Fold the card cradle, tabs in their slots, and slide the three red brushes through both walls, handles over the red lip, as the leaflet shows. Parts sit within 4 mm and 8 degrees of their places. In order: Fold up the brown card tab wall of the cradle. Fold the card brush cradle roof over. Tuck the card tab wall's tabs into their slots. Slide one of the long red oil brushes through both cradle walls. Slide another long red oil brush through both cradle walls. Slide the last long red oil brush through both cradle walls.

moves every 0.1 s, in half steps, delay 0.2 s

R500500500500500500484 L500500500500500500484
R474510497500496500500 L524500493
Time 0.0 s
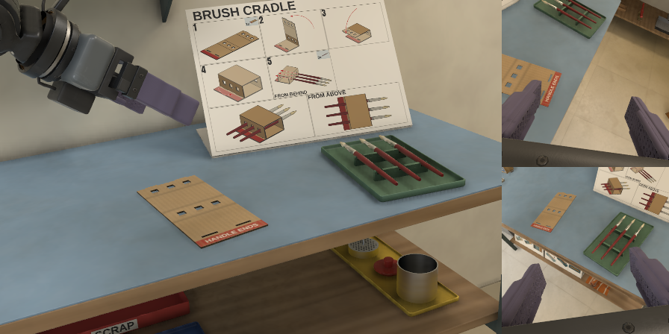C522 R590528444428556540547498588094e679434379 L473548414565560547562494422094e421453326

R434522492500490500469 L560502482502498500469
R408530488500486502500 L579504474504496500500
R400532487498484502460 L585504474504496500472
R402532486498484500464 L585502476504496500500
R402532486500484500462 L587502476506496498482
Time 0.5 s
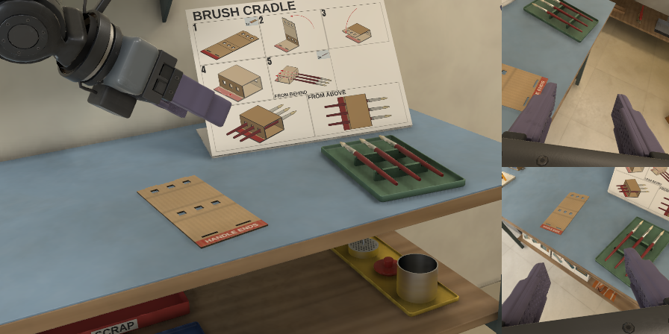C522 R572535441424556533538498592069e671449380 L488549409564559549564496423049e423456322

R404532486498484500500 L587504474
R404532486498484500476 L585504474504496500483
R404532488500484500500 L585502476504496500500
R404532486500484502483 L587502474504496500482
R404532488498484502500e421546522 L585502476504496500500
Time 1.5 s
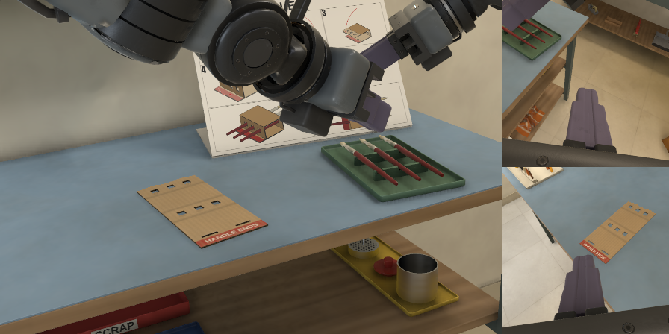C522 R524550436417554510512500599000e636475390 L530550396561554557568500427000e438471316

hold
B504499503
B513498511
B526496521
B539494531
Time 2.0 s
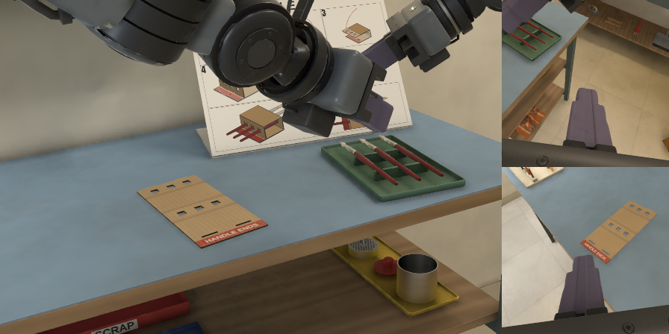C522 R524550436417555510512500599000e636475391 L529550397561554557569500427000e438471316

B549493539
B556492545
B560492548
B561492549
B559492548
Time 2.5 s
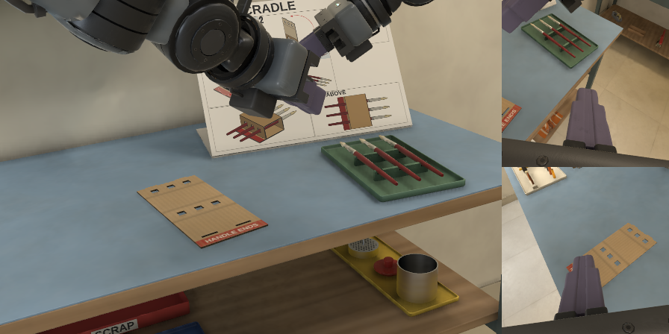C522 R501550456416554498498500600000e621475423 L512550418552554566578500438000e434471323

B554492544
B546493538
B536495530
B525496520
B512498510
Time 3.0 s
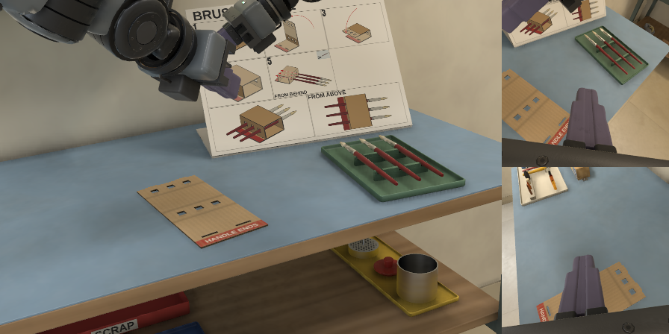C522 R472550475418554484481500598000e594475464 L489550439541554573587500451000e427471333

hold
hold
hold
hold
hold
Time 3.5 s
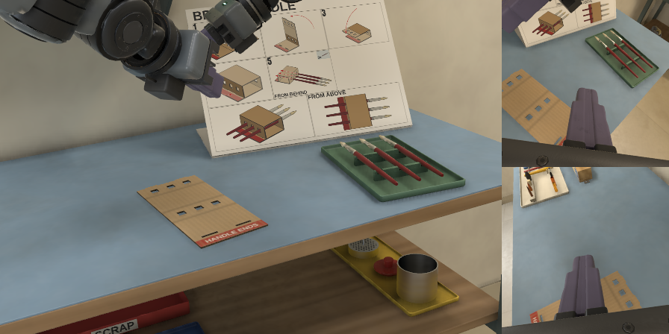C522 R467550477418555482479500598000e587475472 L485550441539554574589500454000e425471335

hold
R500502500 L500502500
R500510500e500510500 L500510500e500510500
R500522500e500524500 L500524500e500524500
R500536500e500536500 L500536500e500536500
R500548500e496542499 L500546500e502542501
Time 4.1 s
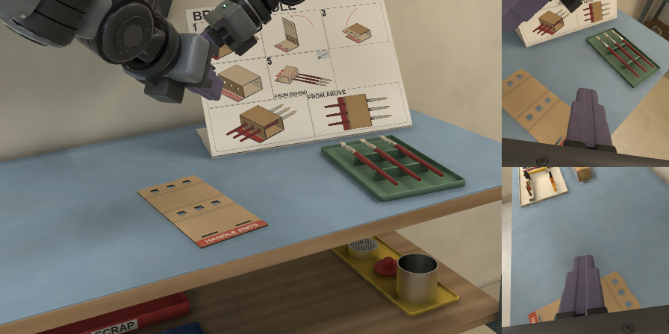C522 R467552477418555482479500598000e587476472 L485552442539554574589500454000e425472335

R500550500e496544499 L500550500e503544503
R500544500e498542499 L500544500e502542501
R500542500e500540500 L500542500e500540500
R500540500e500540500 L501542498e500540500
R500540500e500540500 L500538500e500540500
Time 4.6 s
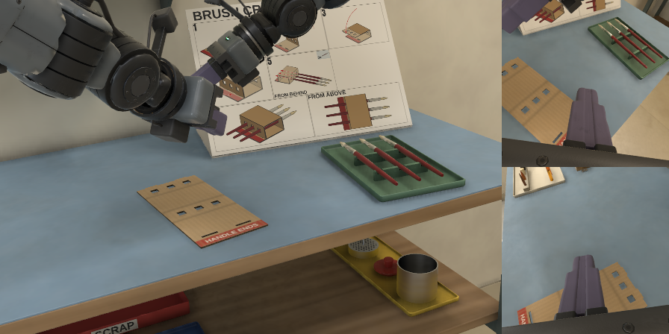C522 R467566477418554482479500598000e586489472 L485566442539554574589500454000e426485335

R500540500e500540500 L500538500e500540500
R500538500e502540501 L500540500e500540500
R500538500e502540501 L500540500e498540499
R502538501e502540501 L500536500e498540499
R500530500e506538502 L498530499e495536496
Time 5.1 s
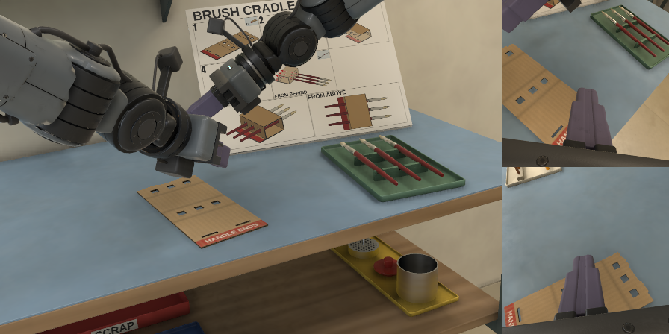C522 R467575477418554482479500598000e586498472 L485576442539554574589500454000e426494335

R500516500e506526502 L500518500e495524496
hold
hold
R500502500
hold
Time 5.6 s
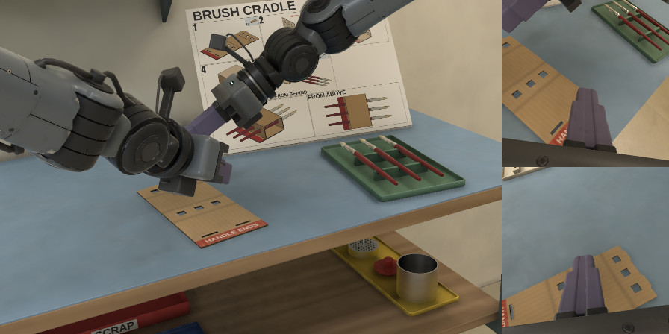C522 R467581478418555482479500598000e587506472 L485581442539554574589500454000e425502335

L500500500
R484512497e481502506 L507510517
R455532490e446504516 L521532545
R434544489e419508516 L531546567
R432548490e410506511 L531548571
R433550486e406504505 L532548569
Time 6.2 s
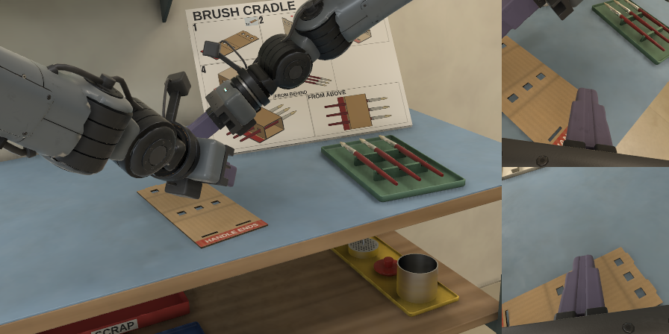C522 R462584476418554482478500598000e582506474 L487584446539554574589500454000e428505340

R433550487e401506493 L532548569
R448544491e416504487 L525544552
R478538495e445500488 L510538522
R501532498e472502489 L501532498
R508524501 L499524491
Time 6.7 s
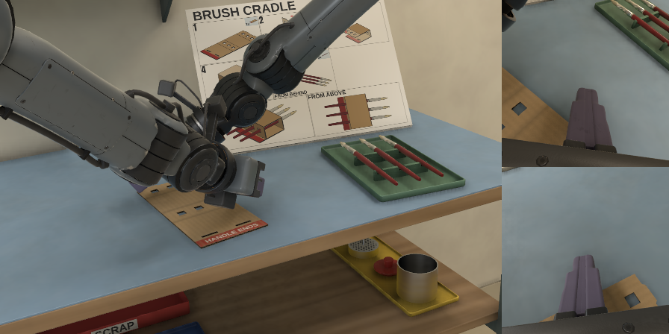C522 R444597474418554482478500598000e556508474 L496597465539554575589500454000e442512359

R506514502 L498514493
R504506501
hold
hold
R509502511501504498500 L486502485
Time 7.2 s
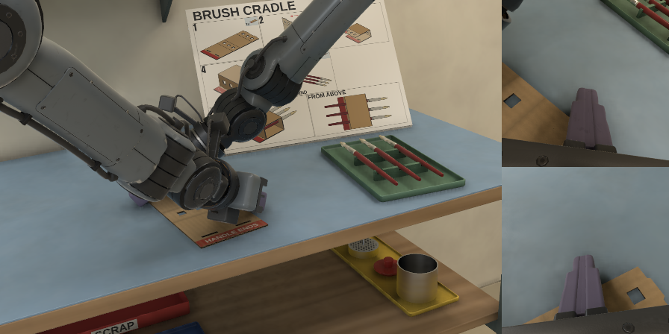C522 R445602474418554482478500598000e552508472 L496602464539554575589500454000e445513361

R515500524501508498500 L470500469
R515500537500516500500 L455498452
R513500544500524500500 L443500442
R518502542498528499500 L433502440
R527502540500528500500 L430502450
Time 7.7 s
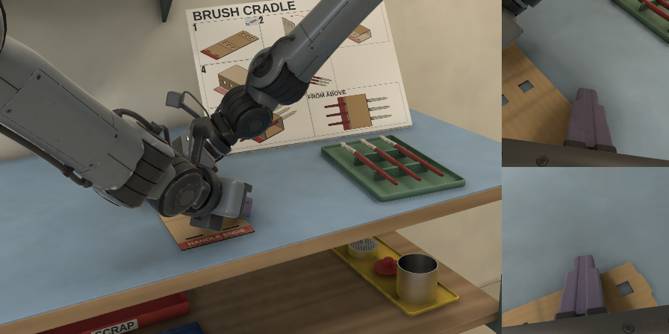C522 R447602480416554489487500599000e555508472 L489602457539554574589500454000e440512356

R541504536501528498500 L428502462
R546500528501526498500 L435500473
R529482516500516500500 L463482486
R512466508500508500500 L494464500
R529466516500514500500 L500468534500498500500
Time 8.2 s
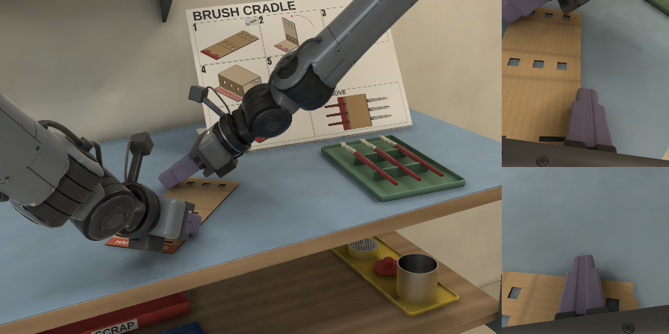C522 R456602489417555510512500599000e566511469 L471601446539554574589500454000e430507346

R563482520500522500500 L496482564
R584490519500526500500e576498474 L500488578503498499500
R582488520501528503500e573498471 L498490577503498499500
R578490519501528503500e565494475 L494490576500496500500
R573490520500526500500 L493490572
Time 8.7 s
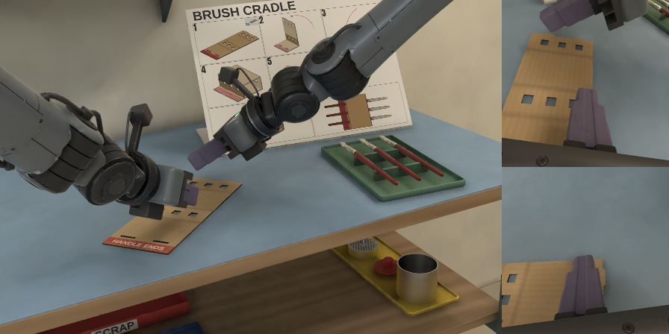C522 R470595493420555524529500596000e582509468 L471595459538553576589500455000e429506351

R546494513500518500500 L498492544
R515500505 L498498514502500501500
L497502497
R499500497
hold
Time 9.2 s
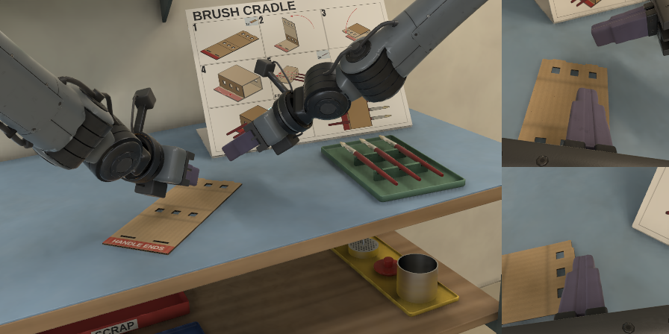C522 R482593496425554537544500590000e594508463 L470593471537553576590500456000e431506362

hold
R495532503500494500500 L503522509500494500500
R494558506500490500500 L509544518500490500500
R498542508 L512540514
L502526507500498500500
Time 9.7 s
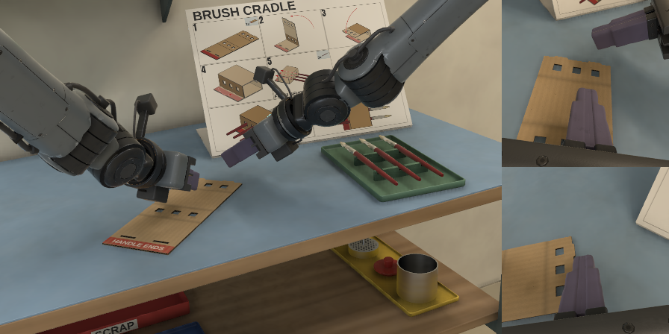C522 R482600496423554534540500591000e589510463 L471598473534553578591500459000e436508365

L498522499
L500520500
L501518496
hold
hold
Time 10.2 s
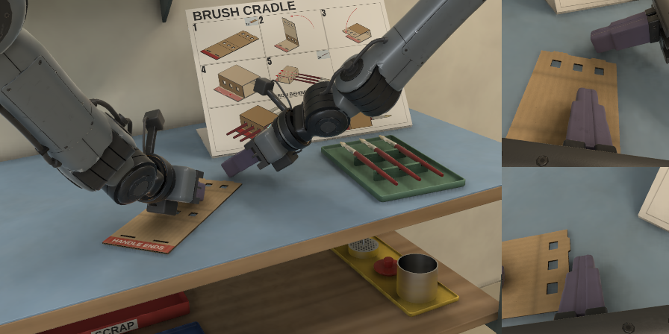C522 R482601497423554534540500592000e588510463 L471601476534551579592500460000e440509368

hold
R501500498
hold
R501500496
R502502494
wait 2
R503500499
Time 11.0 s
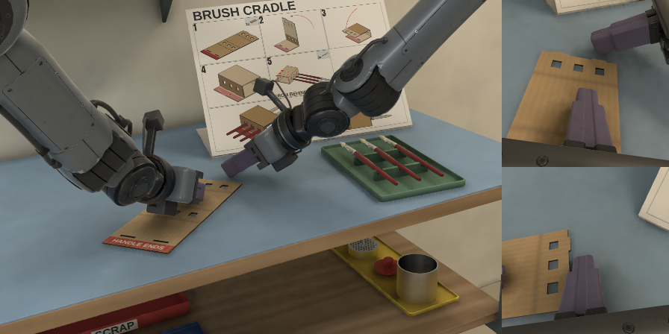C522 R482601497423554534540500592000e588510463 L471601475534551579592501460000e441510368

hold
R501502496
R498506493
R495506488
R495504484
R497502484
R496502486
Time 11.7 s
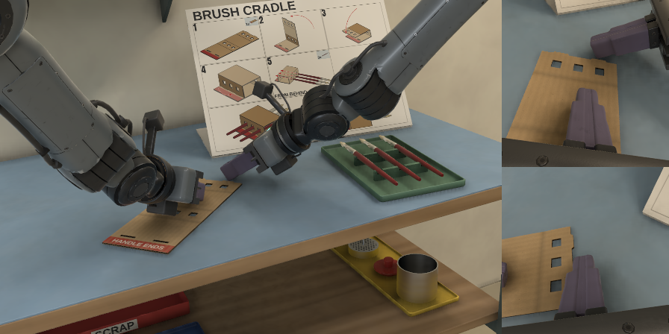C522 R481602495423554534540500592000e587511462 L471601475534551579592501460000e441510368

R497500489491498503500
R497498491476498509500
R499494491467498512500
R499492491464498514500
R497488491465498516500
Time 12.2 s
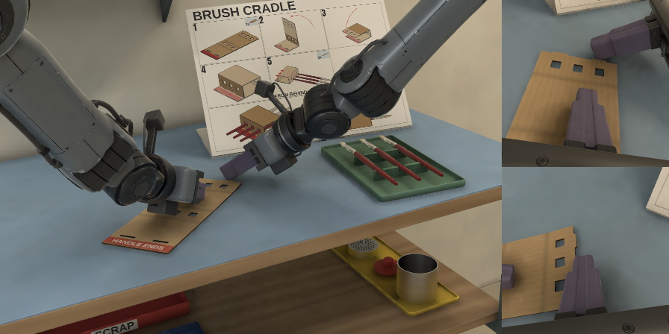C522 R481602495421554528540511591000e588510462 L471601476534551579592501460000e441510368

R497486489465500516500
R494482485471500512500
R492480480
R490480474495498503500
R487484468
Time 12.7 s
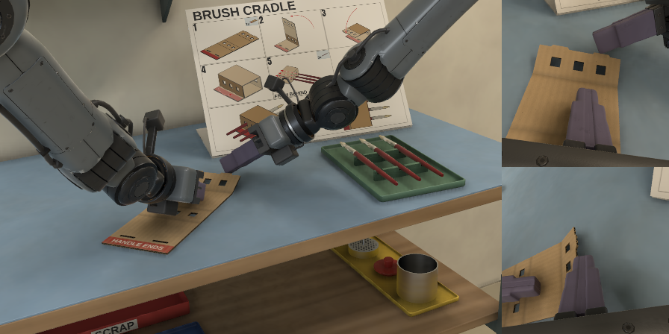C522 R481598494415550514537539584000e590508466 L471601476534551579592501460000e441510368

R486488464
R484494459
R483504455
R481512454
R483522455
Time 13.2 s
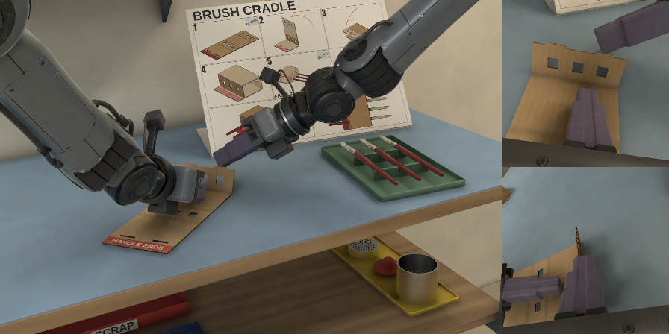C522 R478594489414549514537540584000e592508465 L472601476534551579592500460000e441510369

R485528462
R498522487508500494500
R513508523523502487500
R521500545531500483500 L501510490
R523504552533500483500 L499494485
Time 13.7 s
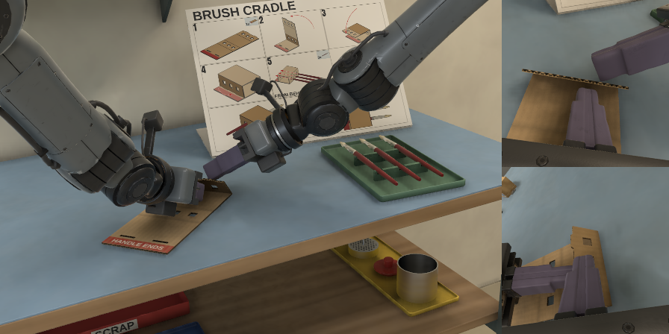C522 R475596482415550515537537586000e590510462 L471601475534551579592501460000e441510368

R518514542534500486500 L490484472
R508520521533500488500 L483480456
R499522504527500490500 L477492442
R497520491 L477504442
R499512496 L483516461
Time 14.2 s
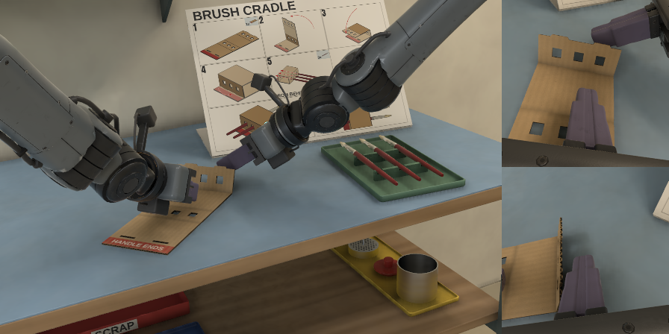C522 R480599492422554531539503592000e590509463 L469599468533553578592500460000e435508361

R500506500 L494528485
L501528498
hold
L499520489
R501500496500500500500
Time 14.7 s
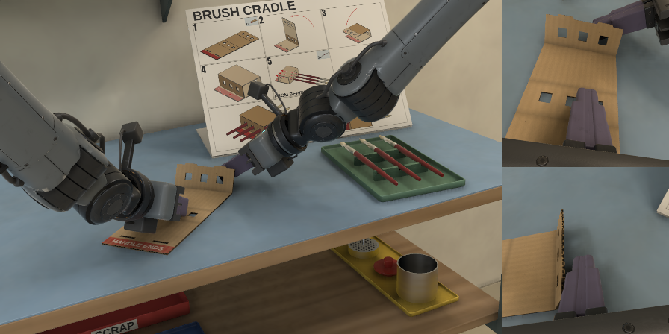C522 R479601491423555533540500592000e587511461 L465601462534551579592501460000e434508357

R503500499
R498502487
R490506467e493510477
R486506460
R490506467
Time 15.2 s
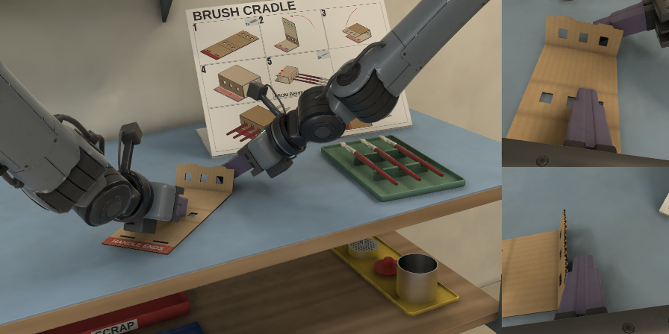C522 R479601490423554533539500592000e587511461 L465601462534550579592501460000e434508357

R495502482493502502500
R498498487479500508500
R499492491468500513500
R500490494463500515500
R499486491463500515500
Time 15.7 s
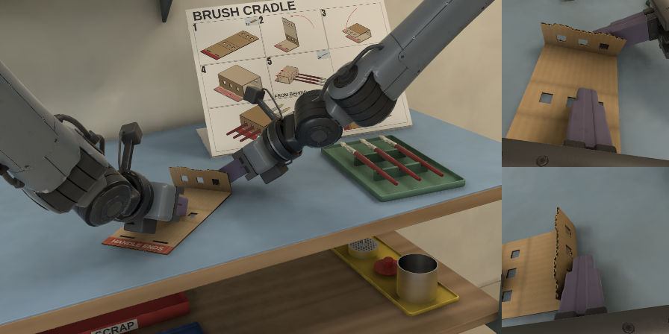C522 R477602485421554528540510591000e586512458 L466601462534550579592501460000e434508357

R497482489466498514500
R497476484473498512500
R494472479
R490470472
R488470467
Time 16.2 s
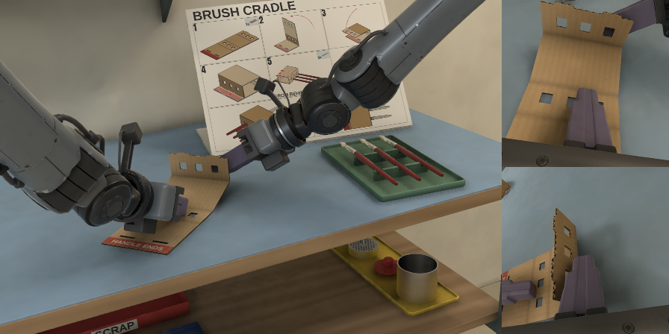C522 R476596484414550514537540584000e590510462 L466601462534550579592501460000e434508357

R486474460
R483480455
R481488450
R480496445
R480504445
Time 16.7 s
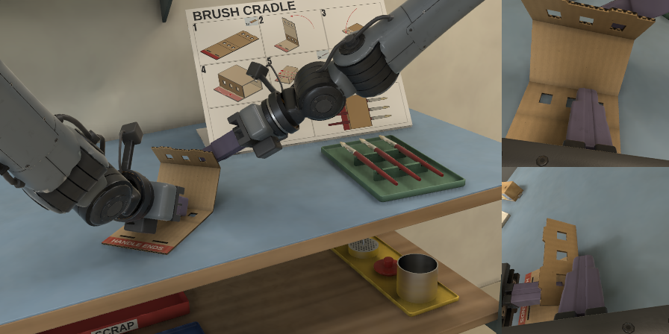C522 R473588477414550514537540584000e594509461 L466601462534550579592501460000e434508357

R481504454
R495508482
R512512523
R525522552 L500510487
R528532562 L499494485
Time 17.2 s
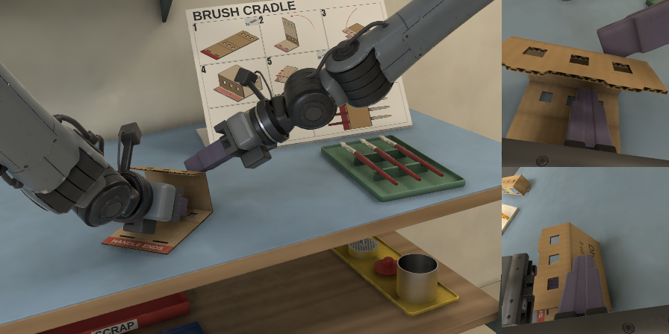C522 R470590470414550513536540584000e592511458 L465601462534550579592501460000e434508357

R521538547508500496500 L490484467
R508534526520500492500 L474480443e473484441
R500530506522500490500 L466492424
R499524496 L468506424
R501516498 L479516449
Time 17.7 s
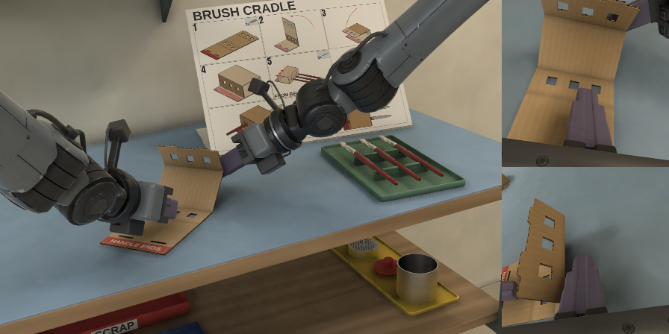C522 R475598481416552518537531587000e590510461 L462599452533553578592500460000e429506349

L494528479
L501528496
L501520498
hold
hold
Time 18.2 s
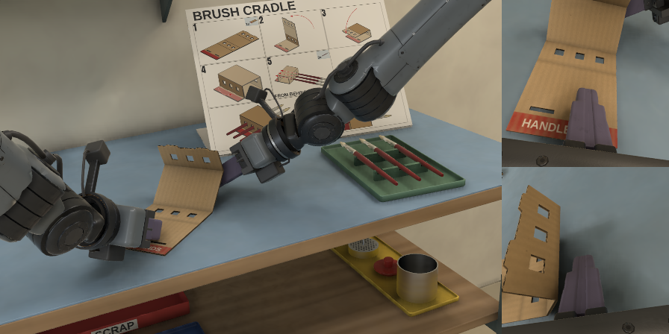C522 R475600480417552519538528588000e587511459 L458601444534551579592501460000e428505342

hold
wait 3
R504500499
hold
hold
hold
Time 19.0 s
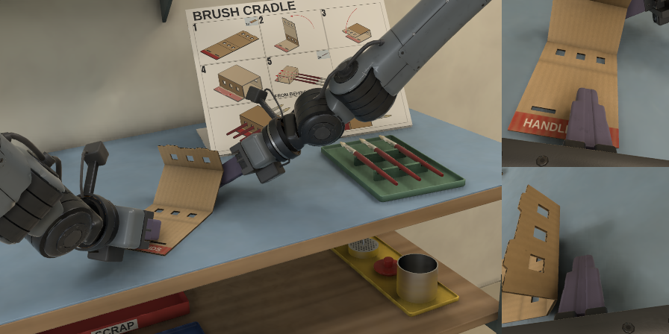C522 R475600480417553519538528588000e587511459 L458601444534550579592501460000e428505342

R492504472515504494500
R483508448529506488500
R480510439534504486500
R481508454532502485500
R487506468520500490500
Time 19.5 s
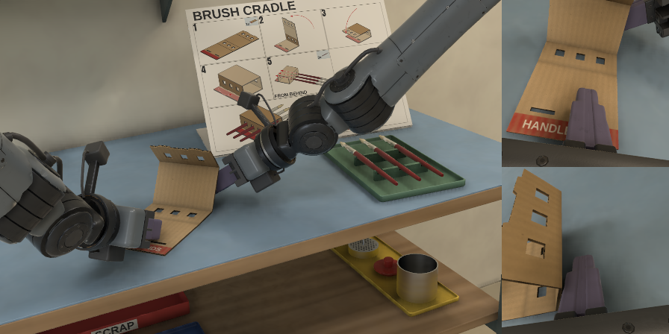C522 R472601474421554529541513590000e585513454 L458601444534550579592501460000e428505342

R491504476505500497500
R497498484485500506500e506500494
R497494484471498512500
R499492489466498514500
R501492492465500516500
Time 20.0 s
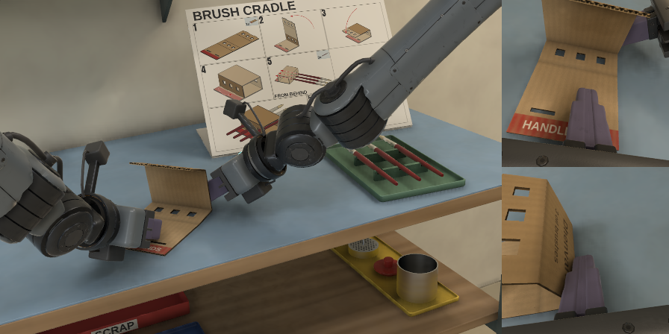C522 R470602469422554532542507590000e582516448 L458601445534550579592501460000e428505342

R499488489465500516500
R498484487468500515500
R495482484478500510500
R494480481
R491482476
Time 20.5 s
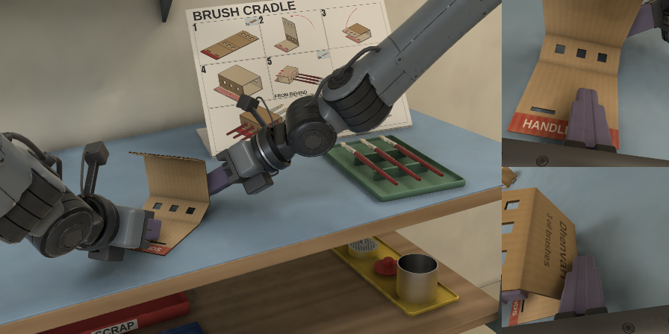C522 R470599468415550516539539583000e586514452 L458601444534550579592501460000e428505342

R490484474
R487490468
R488496467
R486502466
R492502474497498501500
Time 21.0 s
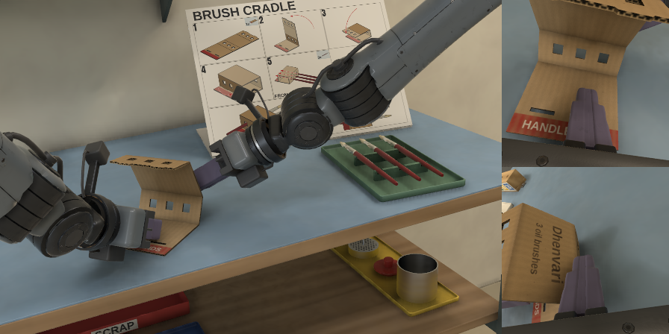C522 R467594462415550516539540583000e587514451 L458601445534550579592501460000e428505342

R505498504487498506500
R519490538475500511500 L501516490
R528474557471500512500 L501504492
R528458555473498512530 L494488492496500501500
R525438540483500507500 L470482494503502497500
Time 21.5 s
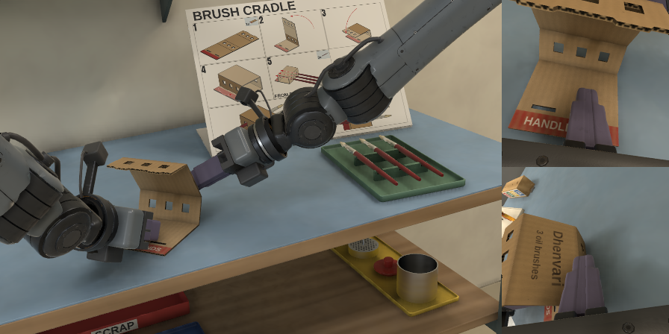C522 R468593465412546510536553577000e588513453 L457601444534551579592501460000e428505342

R520426523495500503540 L449484496510502495500
R513448504500500500540 L443496494512502495500
R509478492500500500540 L453508495509502497500
R506492487500500500540 L472520497505502497500
R506492489500500500540 L492526499
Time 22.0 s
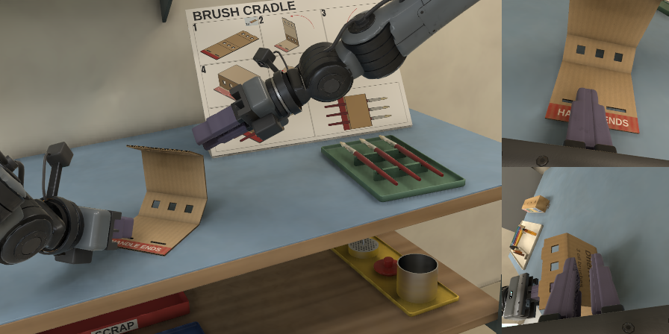C522 R474578472410544505534561571023e599506461 L447599442537545581591500459000e425503341

R504496493500500500540 L502518501
R503500497500500500527
hold
R501502498
hold
